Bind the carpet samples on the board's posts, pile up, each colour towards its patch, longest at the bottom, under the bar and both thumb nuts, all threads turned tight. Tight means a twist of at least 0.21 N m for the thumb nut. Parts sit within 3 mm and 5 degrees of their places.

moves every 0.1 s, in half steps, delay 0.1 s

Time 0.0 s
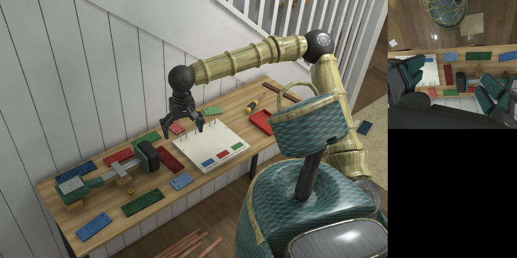C542 R489739513499600500404499472112e604674547

hold
B500500504
B502500515
B503500530
R496502499 B504500544
B506500555
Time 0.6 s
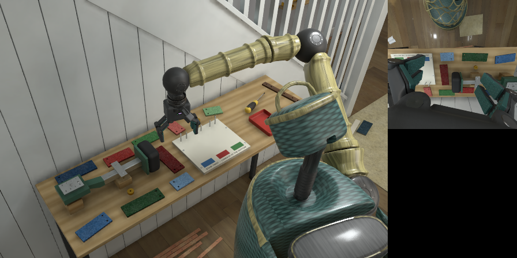C542 R483739508499600500406499466112e598674549

R497498497 B507500564
B507500570
R498500499 B507501573
B507501572
B507500567
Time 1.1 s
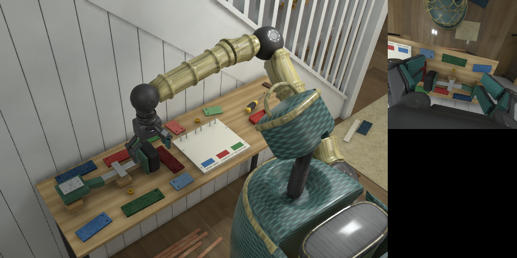C542 R459739484500600500417499444112e562674553

B507500560
B506500551
B504500538
B502500524
R504498501
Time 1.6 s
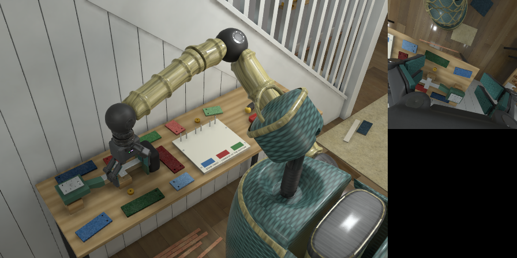C542 R446739463500600500429500429112e531674549

R505500504
R502500504
hold
hold
hold
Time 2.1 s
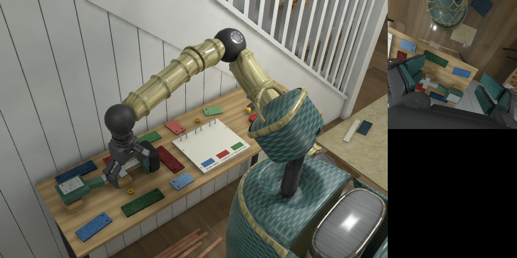C542 R446739463500600500430499429112e529674549

hold
hold
Re514470483
Re526444467
Re529436459
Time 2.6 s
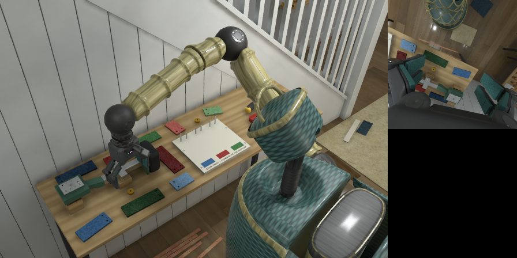C542 R446739463500600500430499429112e531672548

Re529438456
R499502502e529440454
Re526444451
Re525446448
Re525448445
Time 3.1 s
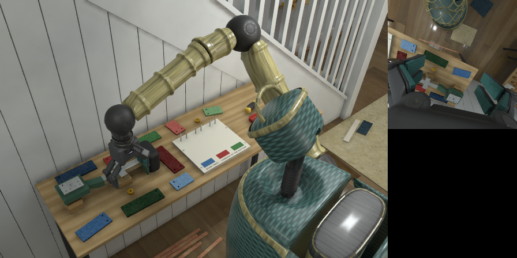C542 R446739463499600500430499429112e538656536

Re524452444
R502500501e522454443
Re522458440
Re520460439
Re517462436
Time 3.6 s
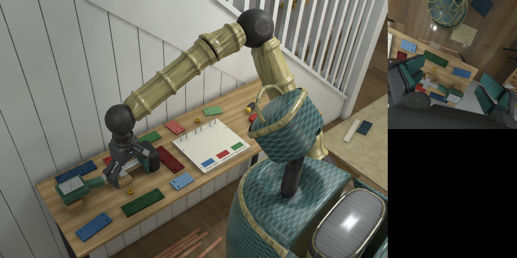C542 R446739463499600500430499429112e544643521

Re516464435
Re516470435
Re512480452
hold
hold
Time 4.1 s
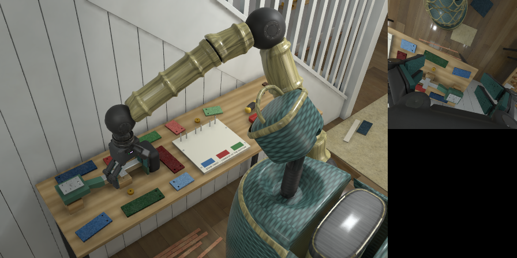C542 R446739463499600500430499428112e549635505

hold
R500500500
hold
hold
R499502504500502500500
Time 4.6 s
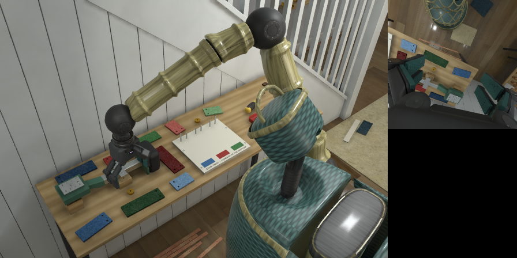C542 R446739463499600500430499428112e549634505

R495504509504502501500
R493508515507504504500
R488512521509506508500e500498494
R487516528512506510500e500498497
R485518537514506512500e499498492
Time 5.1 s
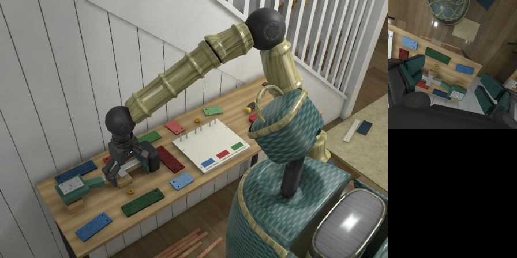C542 R444742467495600505428500431112e548634503

R481520541517508514500e502496486
R478520544517508517500e500496484
R476520547519508518500e500494482
R476520553519506521500e501494480
R476518553520506522500e500494479
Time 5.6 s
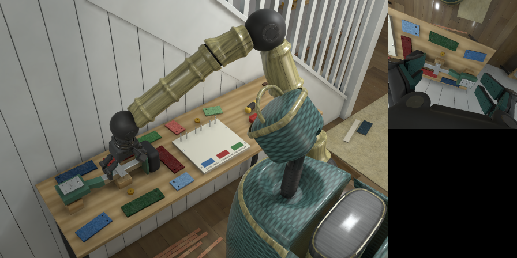C542 R438747479482596521423500437112e548633500

R473514553519504524500e501494477
R475514552518502525500e501494474
R476514550518500525500e502494473
R480512546516496524500e500492472
R481512541513494524500e499492470
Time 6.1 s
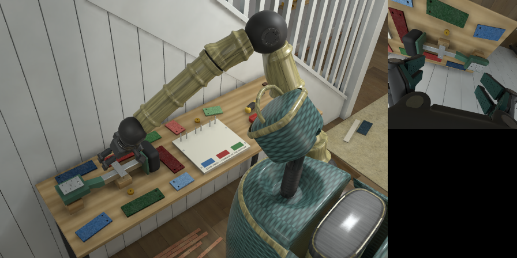C542 R432751493463585536422493438112e548632495

R485514537509492523500e500492469
R491516529507490519500e500494469
R496518523504488517500e500496469
R502520520501486514500e500496469
R506522518499484510500e500496472
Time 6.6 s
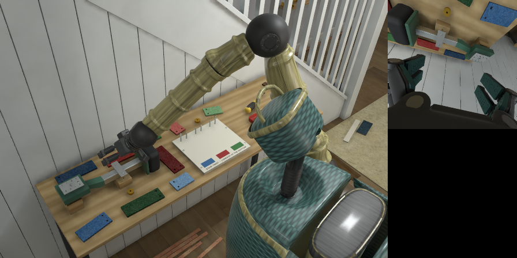C542 R429756502445574537430483430112e548631488

R511528517495484506500e497498476
R516532519490486502500e496500481
R520534522487488497500e493500484
R525534526485488493500e490502484
R531536531482490487500
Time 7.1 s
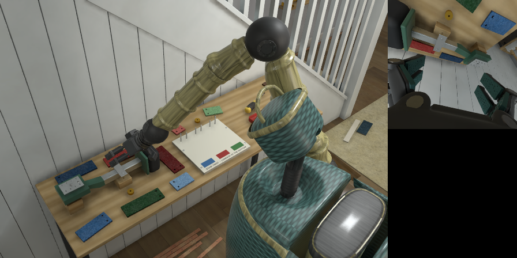C542 R432764507439575524441476423112e547630483

R542536538481494482500e486504488
R548534543481496479500e486506486
R555534546484498476500e485508487
R561530549485502471500e482508487
R567524551487504468500e482506490
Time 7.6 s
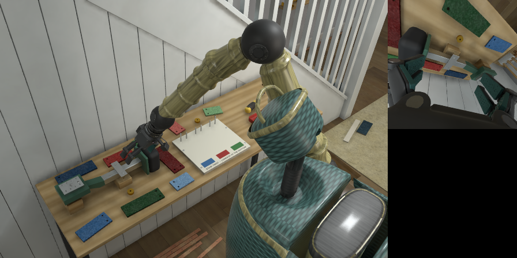C542 R445773518453588507440474425112e544632482

R572520551489506470500e484506491
R572516548492508469500e484506491
R572512545493510471500e484508491
R569508542496510471500e485508490
R563504537496510473500e486506491
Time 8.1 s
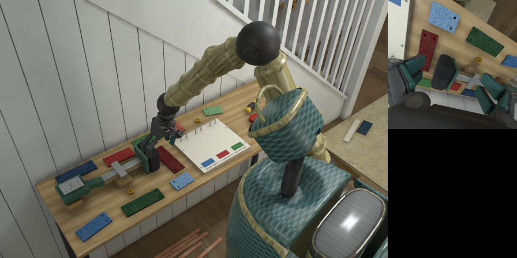C542 R465778532478598501429485431112e541633481

R555500534498508477500e488506493
R546498529498508480500e490504494
R539498522501506483500e491504495
R528498516500504487500
R518498510499504492500
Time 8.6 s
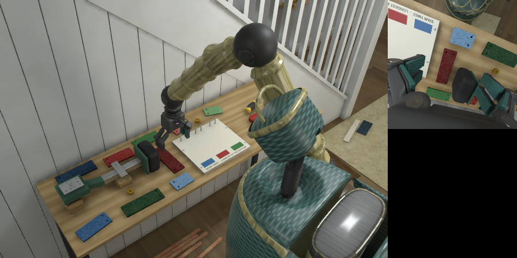C542 R478778540497600500423498437112e539634481

R509498505501502496500
hold
hold
hold
R498510496500498500460e501502514
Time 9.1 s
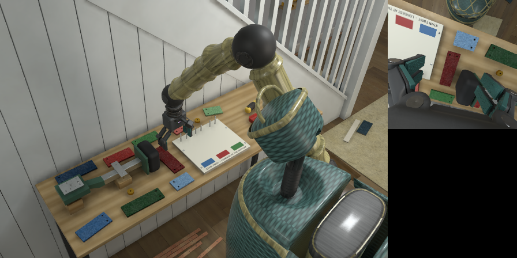C542 R480778541500600500422500437112e538634480

R498524493e501504530
R498544496e493510546
R500560500e477520546
R500570500
R500572497
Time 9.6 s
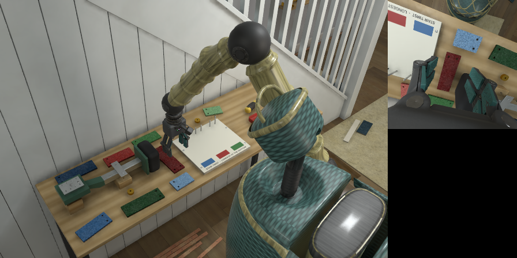C542 R480789540500600500422500437072e536636488

R501572498
R501572498
R501570498
R501564498
R500548500
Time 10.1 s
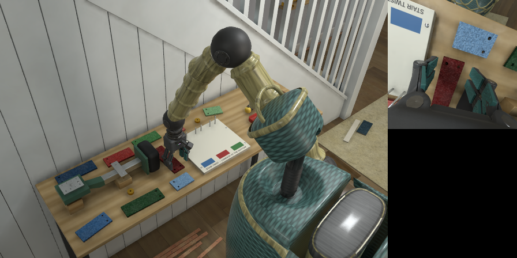C542 R480808540500600500422500437072e525646498

R500530500
R500514500
hold
hold
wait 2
R501498498500500500460
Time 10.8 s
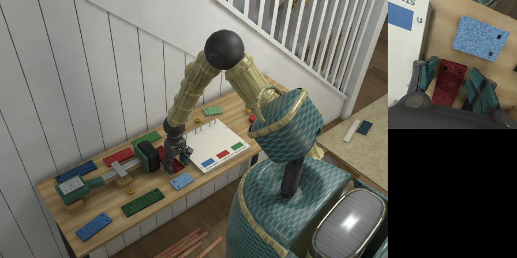C542 R480814540500600500422500437072e521650502

R501498498500500500460
R500500500500500500460
R500500500500500500490
R498490499500500500490
R498472499500500500490
